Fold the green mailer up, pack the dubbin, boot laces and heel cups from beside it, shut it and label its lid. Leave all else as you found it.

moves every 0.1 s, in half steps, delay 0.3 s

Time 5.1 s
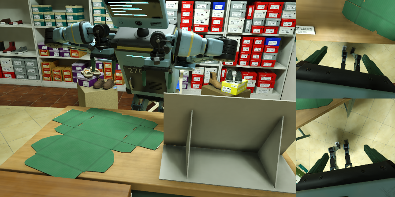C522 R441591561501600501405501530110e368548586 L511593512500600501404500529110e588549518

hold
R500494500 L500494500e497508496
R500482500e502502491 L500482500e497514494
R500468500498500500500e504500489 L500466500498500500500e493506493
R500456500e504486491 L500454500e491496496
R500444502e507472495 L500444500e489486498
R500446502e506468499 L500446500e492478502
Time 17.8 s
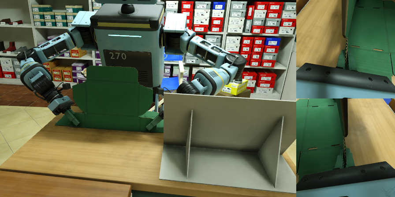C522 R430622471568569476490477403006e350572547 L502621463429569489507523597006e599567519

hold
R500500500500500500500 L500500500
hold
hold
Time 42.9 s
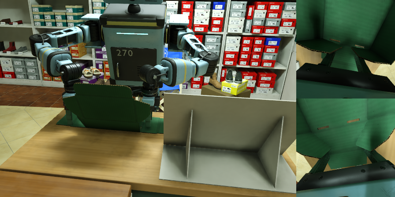C522 R421625489500600501490501400106e369552542 L503624480500600500510500599060e568565521

R561486490500500500460
R544494493
hold
R500502498
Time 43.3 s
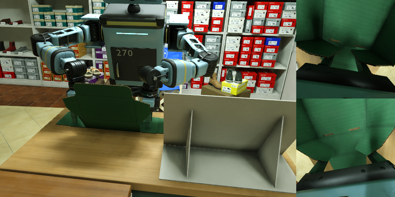C522 R428622489500600500490500401106e371551540 L503625480500600500510500599060e568565521

hold
hold
hold
hold
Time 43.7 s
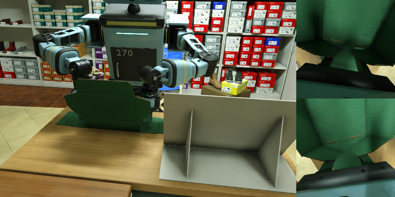C522 R431621488500600500490500401066e375551538 L503625480500600500510500599060e568565521

hold
hold
R499502496
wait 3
R539506492e529498482
R575512489500500500516e557504468
R583512488e563508469
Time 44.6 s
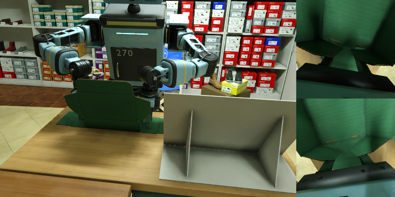C522 R431622488500600500490500401066e375551538 L503625480500600500510500599060e568565521

R573510490500500500536
R562508492
R547504493500500500512
R527502495
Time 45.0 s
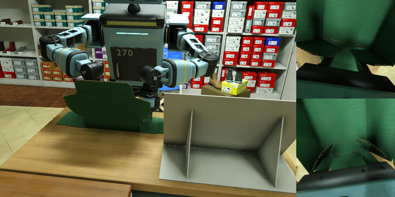C522 R445624486500600501490500401089e385552533 L503625480500600500510500599060e568565521

R512500498500500498490
R496498501499500496490
R478498502500500498490
R454496503500500500490
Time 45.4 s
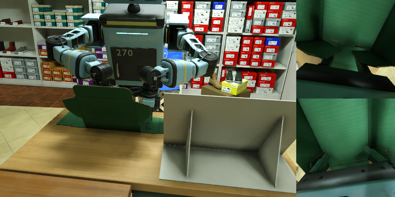C522 R453624486499600501490500401107e393553530 L504625479500600500510500599060e568565521

R438492506500500500490
R424492509500500500474e440486526
R416494510500506500460e437486531 L498508500
R418488510500532500460e439488534 L504492501
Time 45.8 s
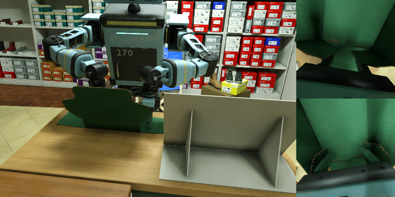C522 R447624486500600500490500401083e389553532 L504625479500600500510500599060e568565521

R426480508500562500466e445488533 L512474500500496500460
R427476504500574500500e451488532 L536466495498468500500
R427484502502578500500e457492531 L556474493500438500500e545486512
R430494495500580500500e467496527 L567482487500426500500e546488515
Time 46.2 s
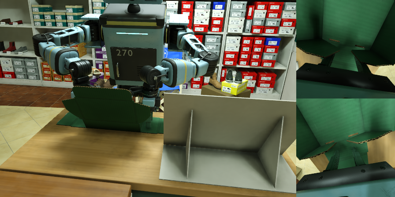C522 R429621488500600500473500404032e375551538 L504623480500600500510500600060e569565521

R435506490500584500500e474502523 L568488483500422500500e542494518
R436514486500584500500e483508518 L563498477500420500500e534500518
R435518482500584500500e486510513 L558508474500418500500e525504513
R433522479500586502500e490510510 L557514468500414500500
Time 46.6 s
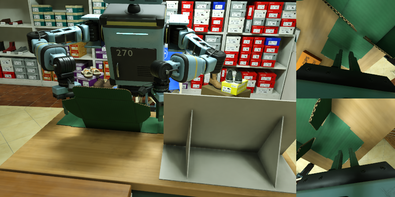C522 R413618487500600500423500436020e365549545 L517618477500600500465500594020e577562523

R439524479500580502500e495512507 L559518466500414500500
R463526487498548500500e499512504 L560520464500416498500
R487530496498516500500 L555524467500422498500
R498522500 L533530479498450498500
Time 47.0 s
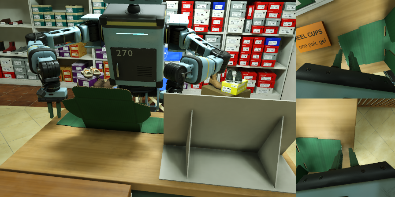C522 R399622483499600501400499496020e362551548 L530619472500600500416500554020e583563526

L511530492
L500520498500498500500
R502508500
hold
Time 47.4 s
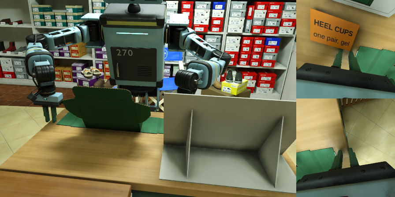C522 R396626482499600500401499511020e362553548 L539625466502600500401502510020e584565528

hold
R514506499 L485506495500504498500
R526506497500502502500 L470504492
R528506497 L470504492
R522504496500498498500 L481502496500502502500
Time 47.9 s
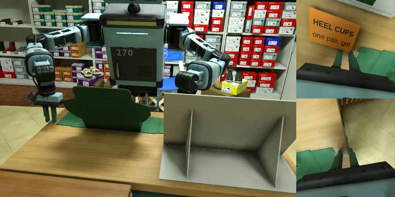C522 R396626482499600500401499511020e362553548 L539625466501600500400501510020e584565528

R516494497500498490500 L489494498500502508500
R516484497498498482500 L489482498501502516500
R518470498496498478500 L484468501502502522500
R522464500495498476500 L478464504503502526500
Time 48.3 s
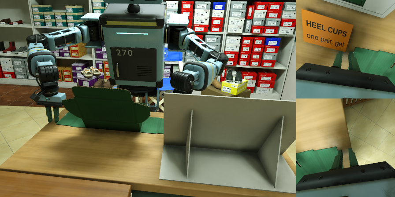C522 R399626482498600500401498512018e363553547 L536625465502600500401502511019e581566526

R528464497495498473500 L471466506503502528500
R536468495496496470500 L464468505504502530500
R544472493496498468500 L456474507504502530500
R550480494496498470500 L451480508504502530500
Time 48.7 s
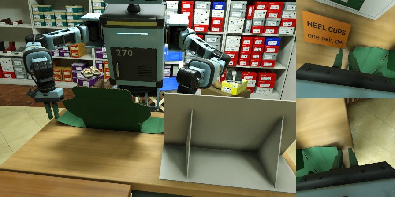C522 R400621482511599499401511513018e360552550 L535620465489599502401489511019e584565528

R554488493497498472500e500508500 L447488508503502528500
R553488492495498474500 L446492507503502524500
R554494493496498480500 L445498509502502520500e489510498
R546502495497498486500 L451504510503502516500
